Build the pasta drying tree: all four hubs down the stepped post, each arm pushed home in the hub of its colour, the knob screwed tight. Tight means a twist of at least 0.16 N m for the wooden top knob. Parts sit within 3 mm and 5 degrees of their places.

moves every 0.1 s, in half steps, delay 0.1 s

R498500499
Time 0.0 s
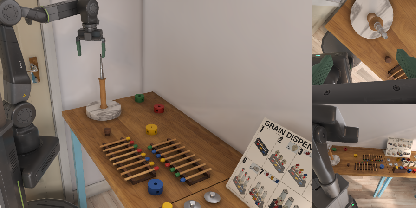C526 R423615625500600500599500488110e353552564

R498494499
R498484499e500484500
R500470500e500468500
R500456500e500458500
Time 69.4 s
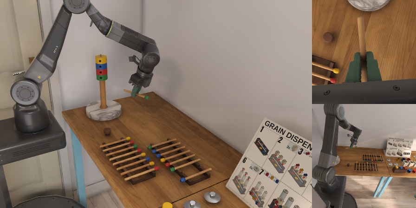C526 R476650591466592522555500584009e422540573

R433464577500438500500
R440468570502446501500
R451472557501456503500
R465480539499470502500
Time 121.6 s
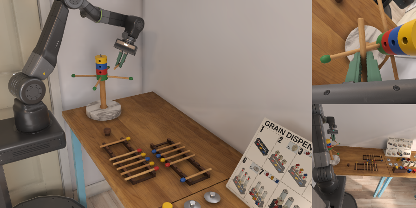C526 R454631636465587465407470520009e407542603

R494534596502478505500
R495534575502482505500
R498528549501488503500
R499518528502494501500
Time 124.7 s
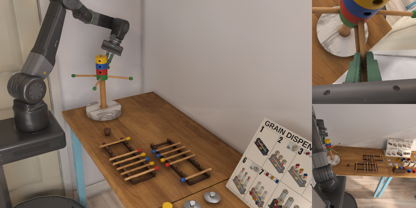C526 R435638653465586463406466509009e399545615

hold
hold
hold
hold
R499498493
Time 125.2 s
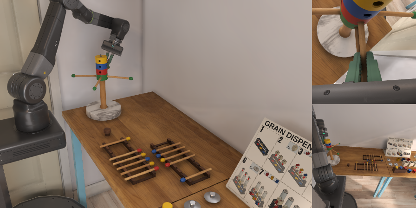C526 R435638653465586463406466509009e399544614

R499498488
R499498487
R499498488
R499498488
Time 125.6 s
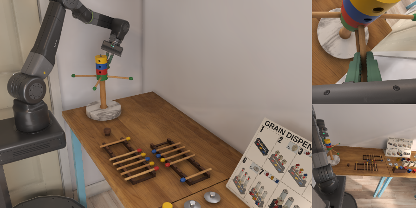C526 R435638651465586463406466509009e399544613

R497498488
R498498490
hold
hold
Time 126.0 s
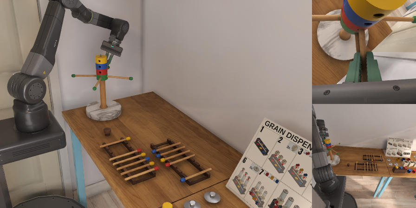C526 R434638650465586463406466509009e398543612

R500498496500500500518
hold
hold
hold
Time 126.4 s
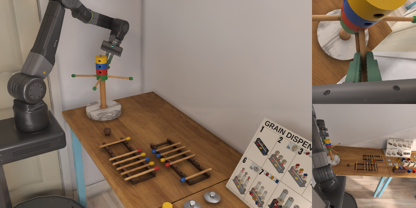C526 R434638650465586463406466509019e398543612

hold
hold
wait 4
R503488503
R508478506
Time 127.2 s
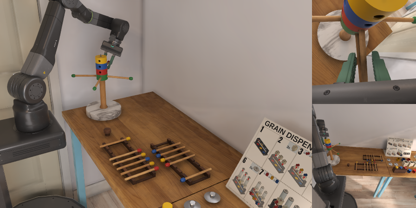C526 R435637650465586463406466509027e399543612

R518470504
R531468494501502498500
R549476469501508498500
R567486442502512496500
